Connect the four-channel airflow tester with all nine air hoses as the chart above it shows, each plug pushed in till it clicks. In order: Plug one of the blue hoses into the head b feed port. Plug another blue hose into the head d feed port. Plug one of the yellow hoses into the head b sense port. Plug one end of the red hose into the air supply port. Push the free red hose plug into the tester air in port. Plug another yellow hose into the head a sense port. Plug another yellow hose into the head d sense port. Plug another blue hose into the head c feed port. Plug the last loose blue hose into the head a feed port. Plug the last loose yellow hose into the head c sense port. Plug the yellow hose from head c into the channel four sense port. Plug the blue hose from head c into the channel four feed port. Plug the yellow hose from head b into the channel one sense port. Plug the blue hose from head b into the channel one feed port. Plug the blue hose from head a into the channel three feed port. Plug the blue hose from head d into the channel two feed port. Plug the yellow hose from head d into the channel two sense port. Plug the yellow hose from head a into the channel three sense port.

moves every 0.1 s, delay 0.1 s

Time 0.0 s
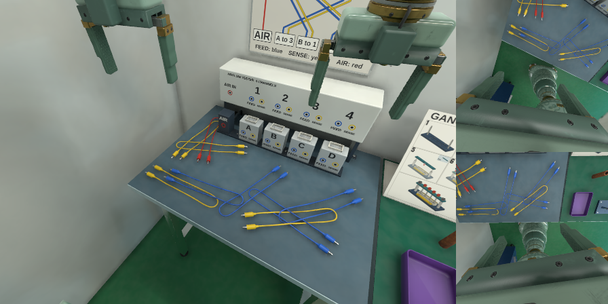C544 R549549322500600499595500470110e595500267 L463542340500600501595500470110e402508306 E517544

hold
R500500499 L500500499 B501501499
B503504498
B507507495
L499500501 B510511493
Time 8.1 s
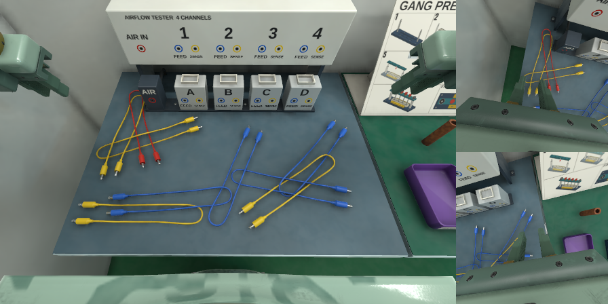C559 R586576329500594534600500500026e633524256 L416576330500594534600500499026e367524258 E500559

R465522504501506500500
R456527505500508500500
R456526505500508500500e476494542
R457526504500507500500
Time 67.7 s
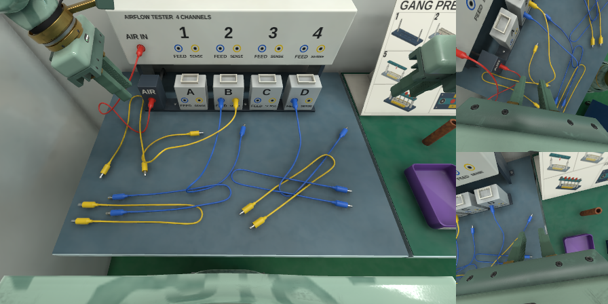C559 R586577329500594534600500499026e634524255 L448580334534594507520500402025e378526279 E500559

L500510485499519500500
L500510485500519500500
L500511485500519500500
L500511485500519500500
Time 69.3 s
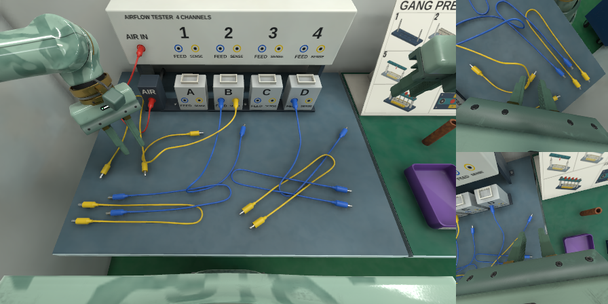C559 R586577329500594534600500499026e634524255 L447605314519594471416500446025e382541284 E500559

L498516498500518500500
L498517498500519500500
L499516499501519500500
L499511500501512500500
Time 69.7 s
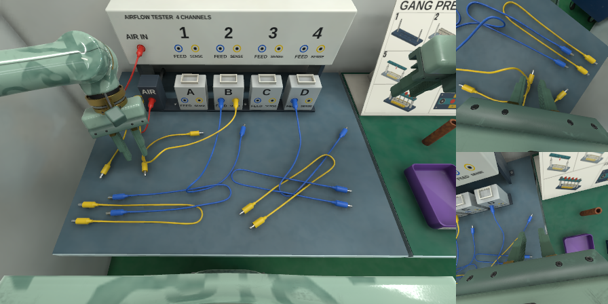C559 R586577329500594534600500499026e634524255 L446612314511594467405500469025e385544287 E500559

hold
L500500499500501500500
L500499499
L500499500500500500496
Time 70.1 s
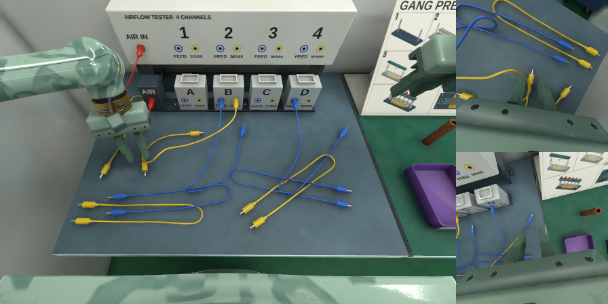C559 R586577329500594534600500499026e634524255 L446614314508594467403500476025e387546288 E500559

L504499503
L510500506
L514500508
L514500508
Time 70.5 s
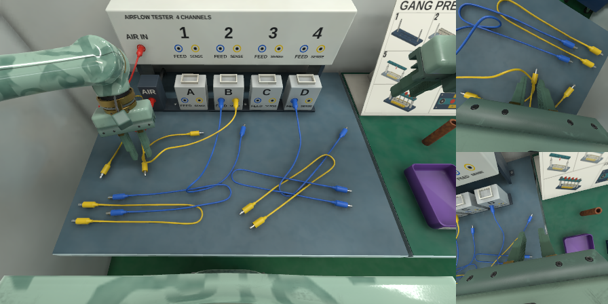C559 R586577329500594534600500499026e634524255 L450614316508594466403500476021e390546290 E500559

L512502508
L510505506
L506509504
L502513501
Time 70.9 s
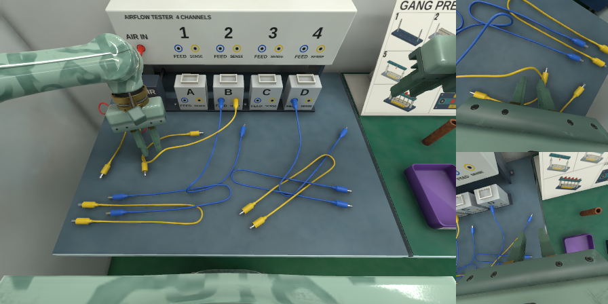C559 R586577329500594534600500499026e634524255 L454616319508594466403500476021e394548294 E500559

L498514498
L495512497
L491507495
L487502493
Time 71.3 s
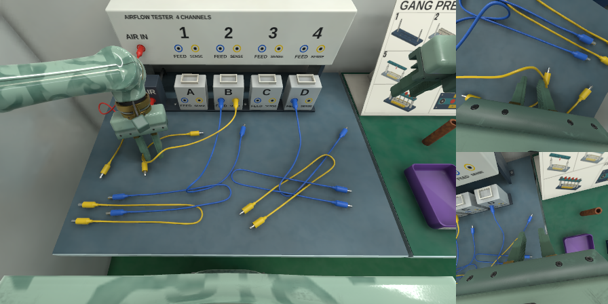C559 R586577329500594534600500499026e634524255 L453621318508594466403500476021e394551293 E500559

L487499491
L488499491
L490500492
L492500493
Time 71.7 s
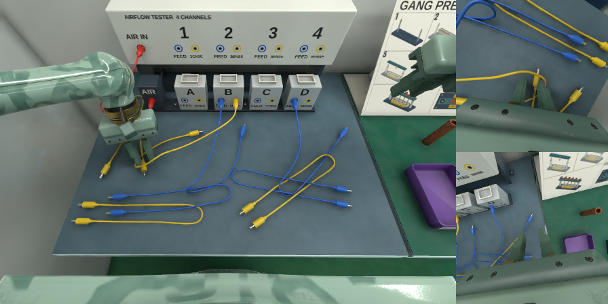C559 R586577329500594534600500499026e634524255 L447621315509594467403500476021e389550289 E500559

L495500495
hold
hold
L500503500500497501500
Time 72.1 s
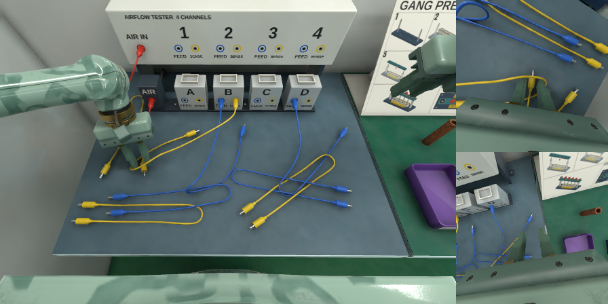C559 R586577329500594534600500499026e634524255 L446621313509594467403500476021e387550287 E500559

L500506500500494500500
L500508500
L499508500500498500500e501501500
hold
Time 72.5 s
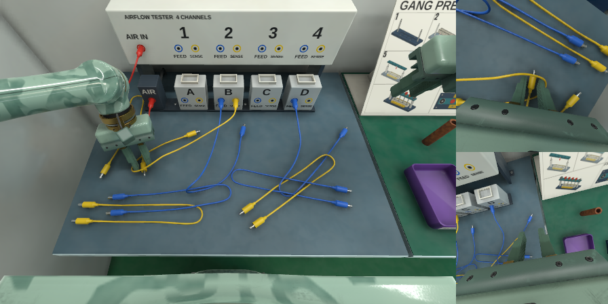C559 R586577329500594534600500499026e634524255 L446625314510594467405500470021e387552287 E500559

hold
L500500499
hold
hold
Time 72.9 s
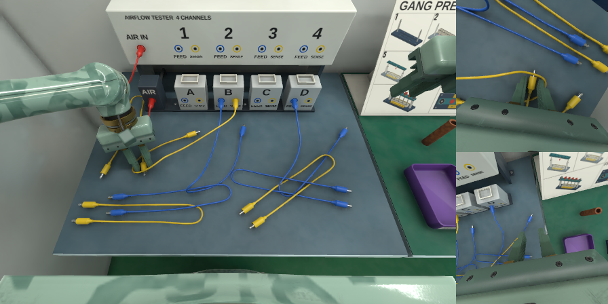C559 R586577329500594534600500499026e634524255 L446625314510594467405500470021e387552287 E500559

hold
L500500500500500500478
hold
hold
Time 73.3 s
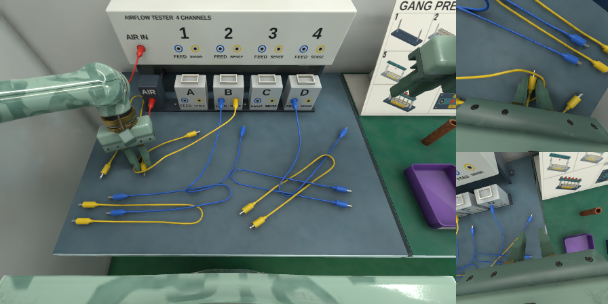C559 R586577329500594534600500499026e634524255 L446625314510594467405500470012e387552287 E500559

hold
L499498503
L497497509
L495492512
L495484510
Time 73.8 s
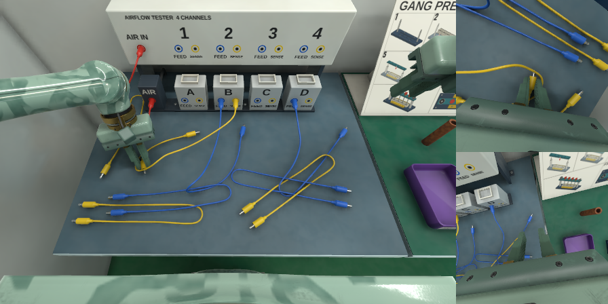C559 R586577329500594534600500499026e634524255 L445625316510594467405500470011e388551288 E500559

L497482506501495500500
L499487504500487500500
L500490503500483500500
L500492503500482500500
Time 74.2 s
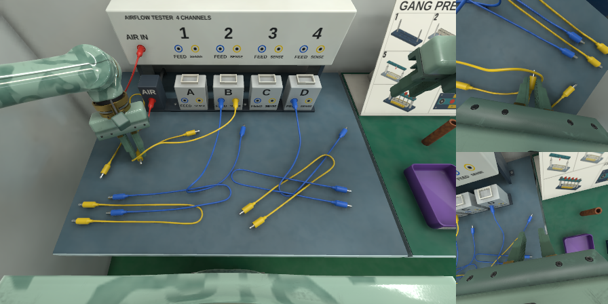C559 R586577329500594534600500499026e634524255 L444619319513594469408500461011e387548287 E500559

L501492503500482500500
L500491503500482500500
L500491503500482500500
L500492503500481500500
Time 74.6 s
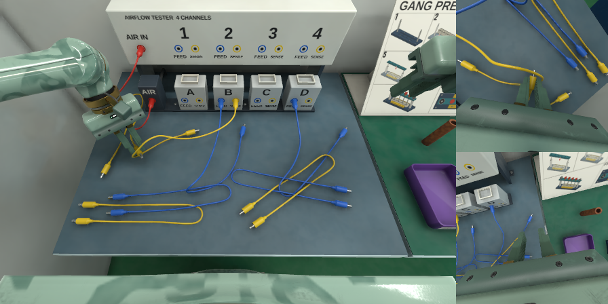C559 R586577329500594534600500499026e634524255 L444615320521594473421500438011e383546284 E500559

L500492503500482500500
L500492503500482500500
L499492503500482500500
L499491503500481500500
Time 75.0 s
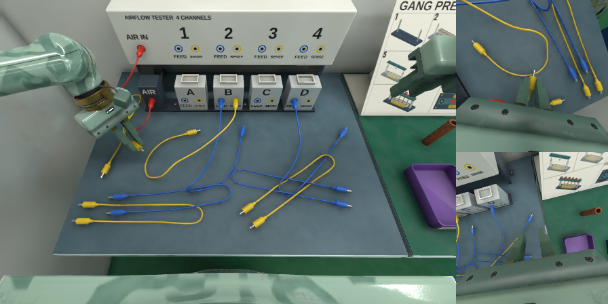C559 R586577329500594534600500499026e634524255 L444612322528594480442500419011e380544281 E500559

L499484502500486500500e494490494
L500472501500494500500e496484497
L502463501500497500500e498482499
L505461502499495500500e500482501
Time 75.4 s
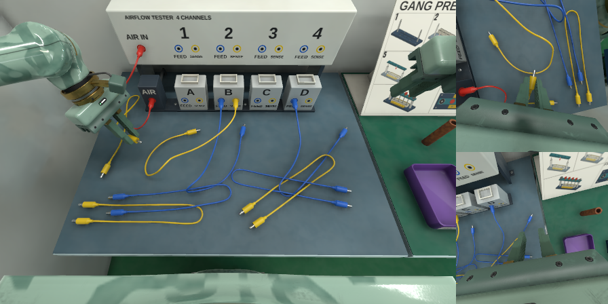C559 R586577329500594534600500499026e634524255 L444604323531594487459501409011e378540278 E500559

L508465504499491500500
L511475505499486500500
L513482506500483500500
L515486507500482500500
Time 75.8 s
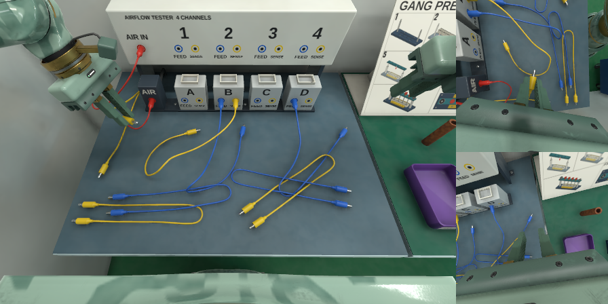C559 R586577329500594534600500499026e634524255 L447590325533594490472500404011e378533279 E500559

L516488508500482500500
L517490509500481500500
L518492509501481500500
L518493509501482499500
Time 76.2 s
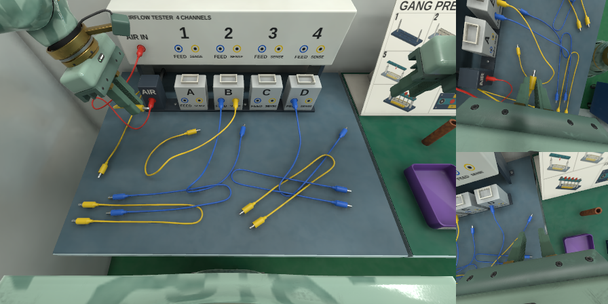C559 R586577329500594534600500499026e634524255 L455584329534594501504500400011e381529282 E500559

L518494508500482499500
L518494509500482500500
L517497509500482500500
L516504508500481500500
